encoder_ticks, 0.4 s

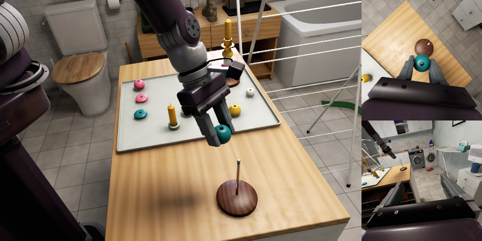R joints 86 60 26 121 -127 -69 158, 231 -239 181, 70 71 -7, 71 -70 2, 94. L joints 40 23 35 95 65 17 79, 437 427 170, 42 1 -91, 1 -100 -1, 39. Torso joints 835. Base. Camera 693 110 565, -58 49 -65, 70 70 -10
3028,2725,2348,3420,603,1262,3846,94,2501,2309,2447,3129,2788,2237,2951,39,835,0,0,2048

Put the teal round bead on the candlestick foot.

3028,2725,2347,3420,602,1262,3846,94,2459,2315,2404,3156,2780,2214,3027,29,835,0,0,2048
